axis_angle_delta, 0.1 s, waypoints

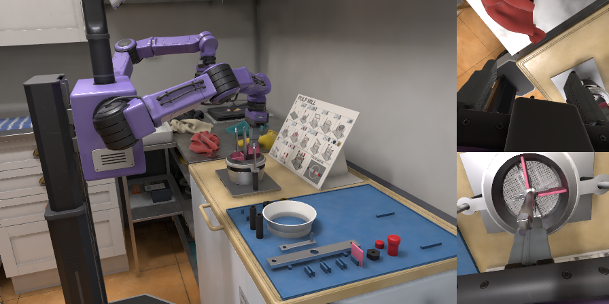R 539 48 150, -11 0 -99, 1 100 0, 3. L 470 381 292, 0 0 -100, 71 -71 0, 94. Base. Camera 64 -1195 567, 27 91 -32, 95 -30 -5

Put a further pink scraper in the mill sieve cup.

right position: -0.1 0.0 -4.2; gripper: 0.0
left position: 0.0 0.0 0.0; rotation: 0.51 -0.30 -0.81 0.5
base: 0.0 0.0 0.0
